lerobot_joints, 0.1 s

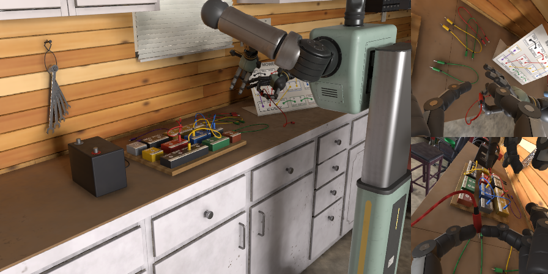R joints 57 64 -65 100 -40 33 106, 560 -160 193, 16 90 -41, 85 9 52, 6, tips 0 -14 129, 23 78 145, 0 10 129, -23 78 145. L joints 116 20 -108 110 -44 -11 -80, 584 -87 287, 48 -47 -74, 2 -84 55, 24, tips 0 22 145, 23 -103 129, 0 -20 147, -23 -103 129. Torso joints 834. Base. Camera -611 1358 658, 67 -66 -33, -70 -71 -2
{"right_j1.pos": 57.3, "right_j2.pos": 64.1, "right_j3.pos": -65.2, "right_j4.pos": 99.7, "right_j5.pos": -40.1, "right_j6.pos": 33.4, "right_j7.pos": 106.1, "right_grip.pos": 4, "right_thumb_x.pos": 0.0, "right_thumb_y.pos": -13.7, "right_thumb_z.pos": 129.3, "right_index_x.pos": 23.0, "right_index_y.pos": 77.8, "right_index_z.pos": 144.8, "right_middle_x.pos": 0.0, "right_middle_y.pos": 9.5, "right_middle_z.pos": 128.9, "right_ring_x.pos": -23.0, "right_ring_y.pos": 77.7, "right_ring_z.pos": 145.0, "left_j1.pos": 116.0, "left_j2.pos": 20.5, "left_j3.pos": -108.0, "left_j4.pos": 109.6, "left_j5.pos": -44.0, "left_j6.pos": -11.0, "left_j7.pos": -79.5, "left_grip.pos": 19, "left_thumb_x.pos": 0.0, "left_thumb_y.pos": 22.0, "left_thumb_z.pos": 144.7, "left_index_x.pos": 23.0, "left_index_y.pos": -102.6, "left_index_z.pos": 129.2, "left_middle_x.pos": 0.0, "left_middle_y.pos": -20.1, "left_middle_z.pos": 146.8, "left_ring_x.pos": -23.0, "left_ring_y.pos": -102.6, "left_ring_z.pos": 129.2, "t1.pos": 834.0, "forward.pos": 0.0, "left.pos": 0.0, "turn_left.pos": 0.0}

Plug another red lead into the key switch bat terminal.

{"right_j1.pos": 57.3, "right_j2.pos": 63.9, "right_j3.pos": -65.2, "right_j4.pos": 99.6, "right_j5.pos": -40.2, "right_j6.pos": 33.4, "right_j7.pos": 106.1, "right_grip.pos": 0, "right_thumb_x.pos": 0.0, "right_thumb_y.pos": -5.5, "right_thumb_z.pos": 125.0, "right_index_x.pos": 23.0, "right_index_y.pos": 77.9, "right_index_z.pos": 144.8, "right_middle_x.pos": 0.0, "right_middle_y.pos": -4.2, "right_middle_z.pos": 118.3, "right_ring_x.pos": -23.0, "right_ring_y.pos": 77.4, "right_ring_z.pos": 145.2, "left_j1.pos": 116.8, "left_j2.pos": 14.9, "left_j3.pos": -109.3, "left_j4.pos": 108.6, "left_j5.pos": -44.5, "left_j6.pos": -13.3, "left_j7.pos": -83.7, "left_grip.pos": 19, "left_thumb_x.pos": 0.0, "left_thumb_y.pos": 21.6, "left_thumb_z.pos": 144.4, "left_index_x.pos": 23.0, "left_index_y.pos": -103.3, "left_index_z.pos": 129.1, "left_middle_x.pos": 0.0, "left_middle_y.pos": -20.2, "left_middle_z.pos": 146.1, "left_ring_x.pos": -23.0, "left_ring_y.pos": -102.9, "left_ring_z.pos": 128.9, "t1.pos": 834.2, "forward.pos": 0.0, "left.pos": 0.1, "turn_left.pos": 0.0}
